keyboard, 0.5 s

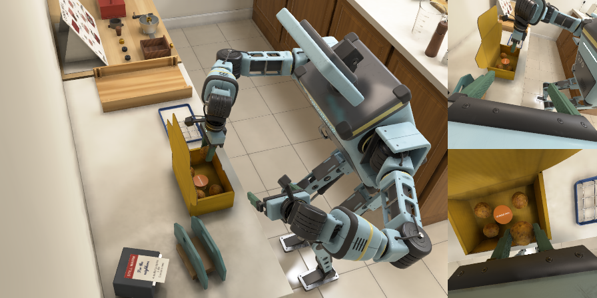R 15 1168 1100, -16 99 -6, -34 0 94, 43. L 194 997 802, -30 50 81, 94 1 34, 110. Base. Camera 1283, 5 72 69, 100 -6 0

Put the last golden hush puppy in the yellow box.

R> d1 f30 x2
